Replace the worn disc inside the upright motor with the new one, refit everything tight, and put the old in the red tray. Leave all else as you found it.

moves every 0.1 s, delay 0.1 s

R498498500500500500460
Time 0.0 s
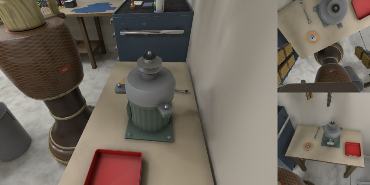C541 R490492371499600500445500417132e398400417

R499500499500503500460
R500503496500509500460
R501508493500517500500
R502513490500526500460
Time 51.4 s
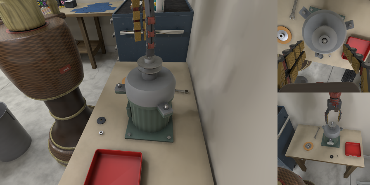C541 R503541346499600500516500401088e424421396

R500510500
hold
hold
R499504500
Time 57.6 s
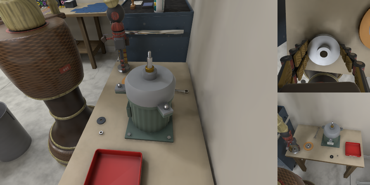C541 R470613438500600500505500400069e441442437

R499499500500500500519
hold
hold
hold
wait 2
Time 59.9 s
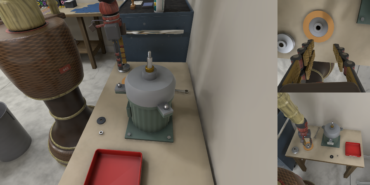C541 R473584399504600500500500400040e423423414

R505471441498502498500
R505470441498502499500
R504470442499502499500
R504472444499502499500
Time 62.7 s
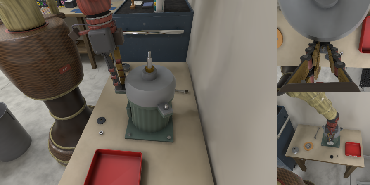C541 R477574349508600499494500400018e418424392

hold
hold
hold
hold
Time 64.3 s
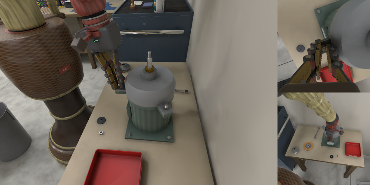C541 R477574349514599498594486469010e415424393

R498499500492448501500
R499499500493448504500
R499499500493451507510
R499499500496469505500
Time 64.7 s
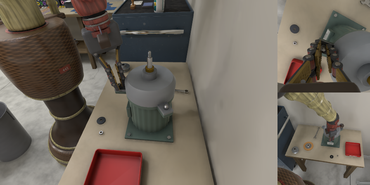C541 R477573349512599500590490543012e415425393

R499499500498488502500
hold
R499498500500504499500
R499495500502524499500
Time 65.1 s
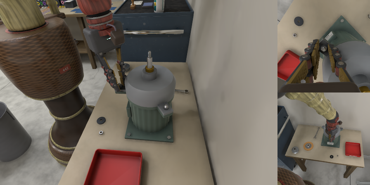C541 R477573349508600499580494559021e416426393

R498492500504545499500
R497492500505555499500
R498495499505557499500
R498498500505558499500
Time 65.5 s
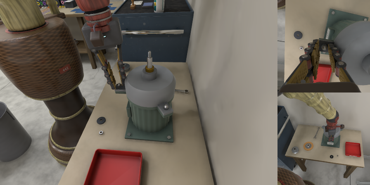C541 R476571349509600499599491490020e415424394

R499499500505558499500
R500499496505558499500
R500500498506558499500
R500502500506558499500
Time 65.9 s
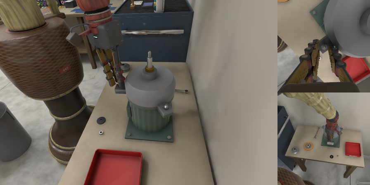C541 R477572349508600499567493426020e416424394

R500504501505554499489
R499503501503535499500
hold
R499499500500502500500
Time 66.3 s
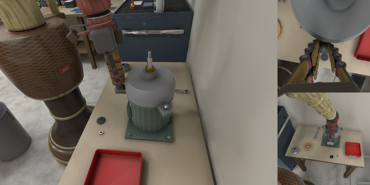C541 R477573349509600499511498401019e417425393

hold
hold
hold
R499499500500500500497
R499499500500496500497
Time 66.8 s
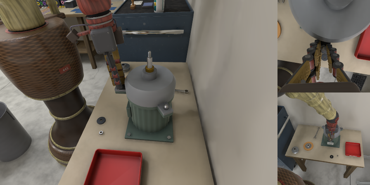C541 R477573349508600499511498401012e417425393

R499499500498477499497
R499499501495456498497
R498499501493447497505
R498498501492447497500
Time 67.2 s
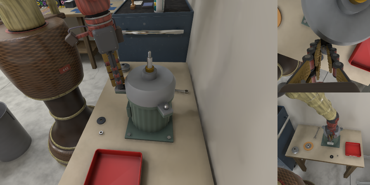C541 R477574349511599499550493414012e415424393

R498498500492446498500
R498498500491444500500
R498498500491443501500
R499499500491442501500
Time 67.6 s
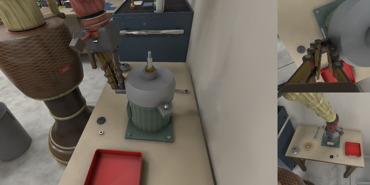C541 R477573349515599498593486466012e414424393

R499499500492442503500
R499499500493444506510
R499499500495461506508
R499500500498483503500
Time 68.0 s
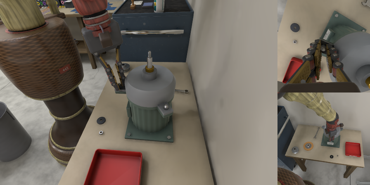C541 R477573349511599499588491547012e415426394

hold
hold
hold
R499498499500502499500
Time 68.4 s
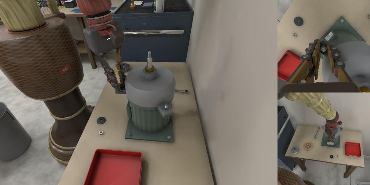C541 R477574349508600499580494560020e416426394

R499495500502519499500
R498492500504541499500
R498492500505554499500
R497495500505558499500
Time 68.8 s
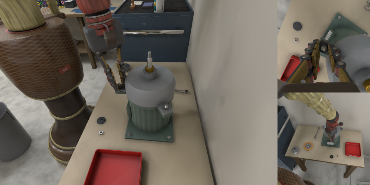C541 R477572349509600499593492535020e415425394

R498498500505558499500
R499498500505558499500
R500498500506558499500
R500499500506558499500
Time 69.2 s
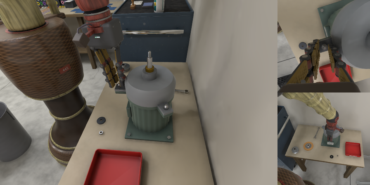C541 R477572349509600498588491454020e415424394

R500502500505557499500
R500505500505556499489
R500504500504539499500
R499501499502517500500
